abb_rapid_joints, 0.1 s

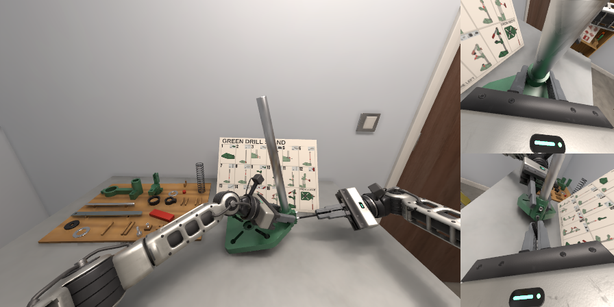R joints 55 65 -62 65 -26 82 -131, 485 -318 103, 14 95 -27, 85 3 53, 4. L joints 59 1 -65 71 -95 38 -30, 502 -215 94, 15 -91 -39, -97 -20 9, 38. Torso joints 354. Base. Head -5 21. Camera 134 -8 447, 93 -8 -36, -8 -100 0
T_ROB_R: MoveAbsJ [55.4,64.6,-62.4,64.6,-26.0,82.0,-131.2], vmax, fine, tool0;
T_ROB_R: g_MoveTo 4.4;
T_ROB_L: MoveAbsJ [58.8,1.4,-64.8,70.8,-94.8,38.4,-29.9], vmax, fine, tool0;
T_ROB_L: g_MoveTo 37.6;
Set_torso [354.2];
Set_base [0.0,0.0,0.0];
Set_head [-4.8,20.9];

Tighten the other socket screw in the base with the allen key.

T_ROB_R: MoveAbsJ [55.5,64.7,-62.4,64.7,-25.9,81.9,-130.8], vmax, fine, tool0;
T_ROB_R: g_MoveTo 0.4;
T_ROB_L: MoveAbsJ [58.7,1.7,-64.7,71.4,-94.9,38.0,-29.8], vmax, fine, tool0;
T_ROB_L: g_MoveTo 0.8;
Set_head [-4.7,20.9];
